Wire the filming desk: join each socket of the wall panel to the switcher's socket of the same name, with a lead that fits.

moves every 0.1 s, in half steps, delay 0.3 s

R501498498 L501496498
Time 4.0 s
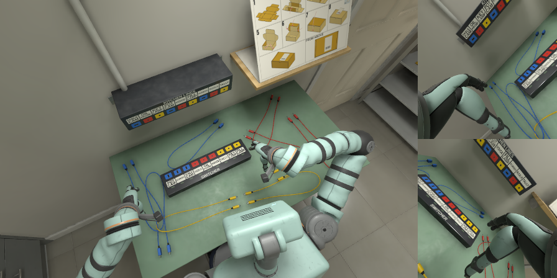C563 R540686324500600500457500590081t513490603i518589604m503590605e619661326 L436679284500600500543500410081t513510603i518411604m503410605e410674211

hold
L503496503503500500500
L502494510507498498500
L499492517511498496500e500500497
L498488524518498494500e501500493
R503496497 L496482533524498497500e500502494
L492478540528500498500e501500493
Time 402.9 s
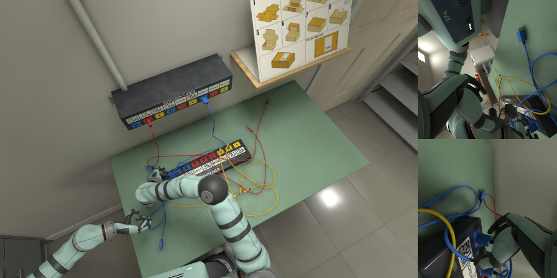C563 R444736326555579528447507584019t513517590i514561592m505537564e497661289 L431710280537550578409500542021t513484590i514437592m506463563e358669197

R460472469m500499497
R486468467
R518462466
R552458466m500499497
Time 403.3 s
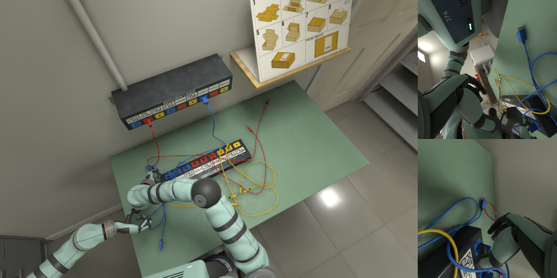C563 R436733321555579527447508584019t513518590i514561592m505538567e490660284 L431710280537550578409500542021t513484590i514437592m506463563e358669196

R571454465
R573452462
R564456465 Lt506518505
R546464473 Lt509526508
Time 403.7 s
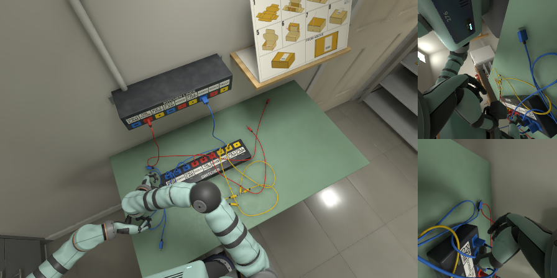C563 R442726315557577528449507586018t513518590i514561592m505537563e496651280 L432709280537550578410500543009t508472587i514437592m506463563e359668196

R527474486 Lt505509502i501505499
R514484493 Lt502501500i502512498
Lt500497499i502516497
Li503519497m499503498
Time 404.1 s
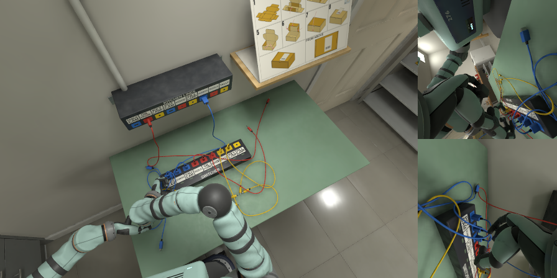C563 R453719309562572530454503589018t513518590i514561592m505537562e500644277 L432708280537551578409501542030t513486591i512426593m506461564e359668196

Lt499498500i503521496m499504498
Lt500499500i504522494
Li504523493
Rt501499502i500502503m500500502 Li504524492m499504498
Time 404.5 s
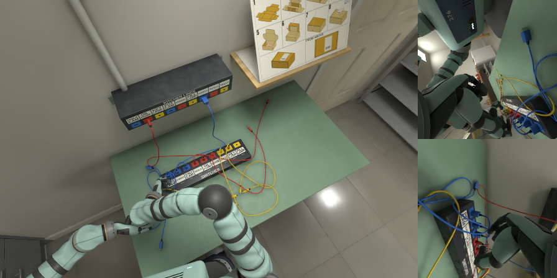C563 R454719309563572529455503589018t513518590i514561592m505537562e500644276 L432708280537551578409502542029t514485590i512426593m506461564e358668196

Rt501494508i500509509m499502513 Li504525492m498503497
Rt501483513i501519513m499513531 Li504525491m498503498
Rt501476511i503524509m498539539 Li505525490m498502498
Rt499478505i504516504m499550530 Li505525489
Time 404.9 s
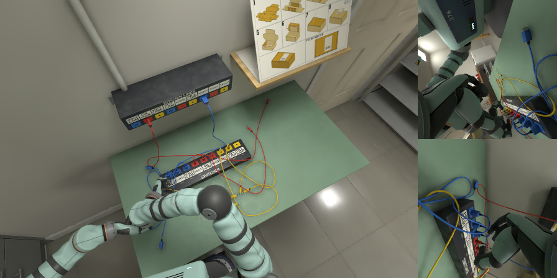C563 R454719309564571529457503590019t514517591i514562593m505537563e499644276 L432708280537551578409502542025t514484590i512429593m506464563e359668196

Ri502506501m499537514 Li504525489
Rt498493499i502503499m500521501 Li503525488
Rm500509500 Lm499500501
Rm500506500 Li505525487
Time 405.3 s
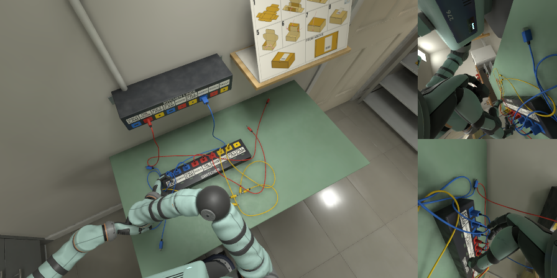C563 R454719309565571528458503591074t514494604i516586605m503575605e498644276 L432708279537551578409502542022t514484590i515433592m505465560e359668196

Lm499499502
Ri500501500 Lm499499503
Lm500498503
hold
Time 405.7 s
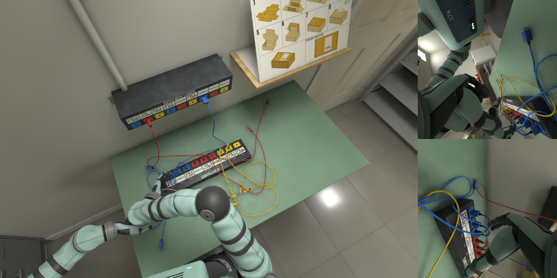C563 R454719309565571528458503591081t512489603i518589604m503590606e498644275 L432708279537551578409501542022t514484590i513434592m505466560e359668196

Lm500498504
hold
Lm499498505
hold
R504488498483480520500t500511502i500490502m500494500 L487504500m499497506
R497486500494496516500t500517502i500484502m500489500 L482492490502500501500
R495480506497506526500t500516501i500485501m500489500 L465478476m500498505
R494474516493508546500t500512500i500489500m500489500 L438464461m500498503
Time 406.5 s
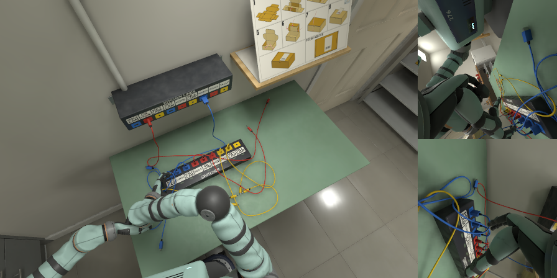C563 R454718309565571528460501592081t513490603i518588604m503589606e498644275 L432708279537551578409501542021t514484590i513435592m505465560e358668195

R492468525494508563500t500510500i500491500m500489500 L418456452
R487468525498510571500t500507500i500489500m500488500e582508558 L410446448i500502499m500500499
R478472526499518570500t500506500i500496500m500488500 L410444445502500501500i497487507
R473480529502522567500t500504500i500495500m500495500 L407446446i497483509
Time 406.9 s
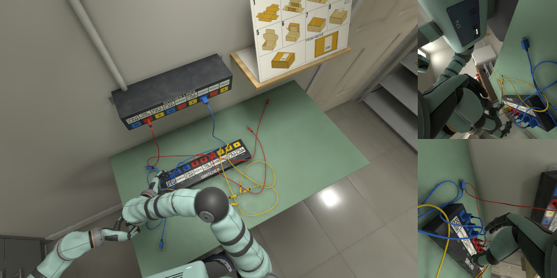C563 R450713311549585521476490597052t513508605i518571606m503575606e502643277 L419702272536550578409501542012t514484590i517456581m505463565e357670182

R470490530501526564500t500503500m500495500 L409448447i498486506m500500498
R470498527501526564500t500500499i500498500m500499500 L418450452i498491504
R473508527504526561500t501508499i500493499m500495499 L436460462
R477518525504526558500t500502500i500499500m500499500 L458472472
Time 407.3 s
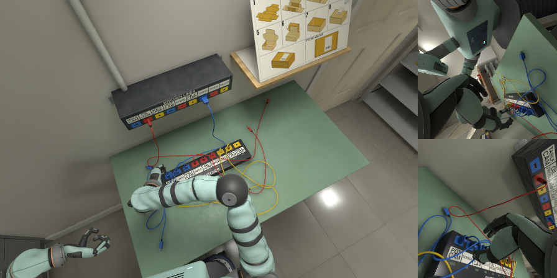C563 R442710317504598517501483599038t513514605i518563606m503565606e512647286 L399690260536550579409500541019t514484590i515442589m505463564e358674165

R478526520502524557500t500506499i500496499m500497499 L477482484502500501500
R479534519502524554500t500498500i500503500m500501500
R482544516501522548500
R481554513502518541500
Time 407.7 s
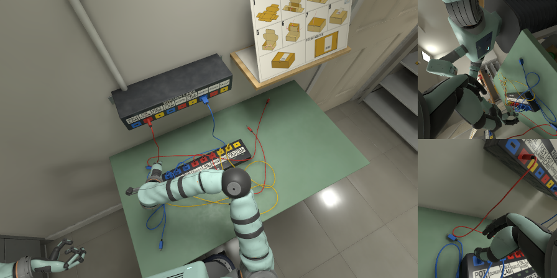C563 R435714322465591521527488596030t513518604i518560605m503562605e516656293 L388684254536550579409500541021t514484590i514438591m505463563e358676160

R484558513503514531500
R490556512502510520500
R495546512499504510500e484536510
R501530508e489518504
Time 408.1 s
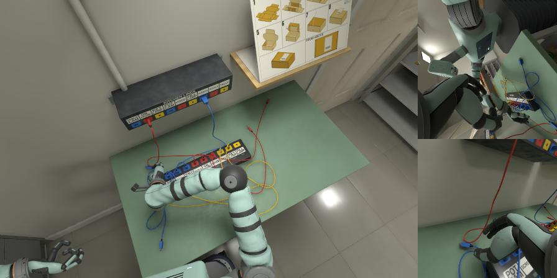C563 R429725326442576529543498590033t513516604i518562605m503562605e513667299 L388684254536550579409500541021t514484590i514438591m505463563e358676160

R503514505502500501500e490506499
hold
hold
hold
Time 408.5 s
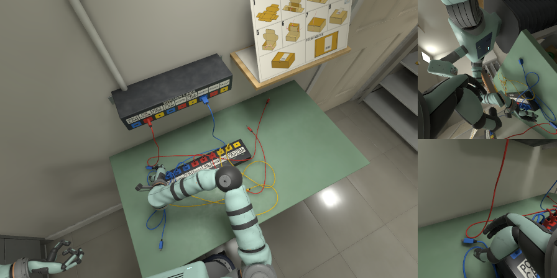C563 R428733328439573530544500590033t513516604i518562605m503562605e511671300 L388684253536550579409500542021t514484590i514438591m505463563e358676160

R500504506500498500500
R496514515500496500500
R489526525500494500500
R486534532499492502500
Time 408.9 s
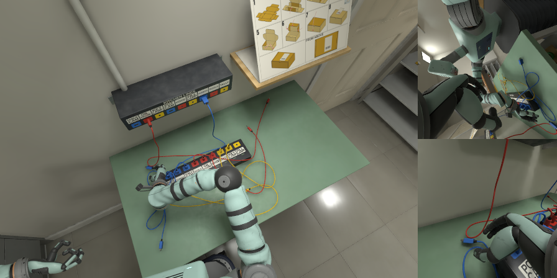C563 R428734329439573530544500590033t513516604i518562605m503562605e511672300 L388684253536549579409500542021t514484590i514438591m505463563e358676160

R487534528
R490530521502496501500
R491522516
R493516515
